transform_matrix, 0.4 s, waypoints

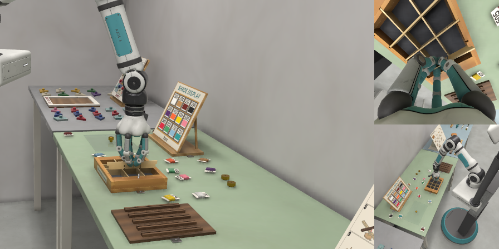R 526 18 930, -1 3 -100, 33 -94 -3, 14, tips 0 -10 146, 7 0 149, 9 15 146, -9 14 147, -9 -2 147. Base. Camera 628 -1532 1394, 4 98 -21, 100 -3 6
matrix: 0.942 0.334 -0.013 0.526 0.334 -0.942 0.031 0.018 -0.002 -0.034 -0.999 0.930; gripper: 0.014; thumb: 0.000 -0.010 0.146; index: 0.007 0.000 0.149; middle: 0.009 0.015 0.146; ring: -0.009 0.014 0.147; little: -0.009 -0.002 0.147
base: 0.000 0.000 0.000

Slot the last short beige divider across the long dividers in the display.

matrix: 0.932 0.357 -0.059 0.527 0.361 -0.928 0.091 0.016 -0.022 -0.107 -0.994 0.923; gripper: 0.001; thumb: 0.000 -0.007 0.144; index: 0.003 0.004 0.146; middle: 0.007 0.009 0.144; ring: -0.007 0.009 0.144; little: -0.006 0.000 0.145
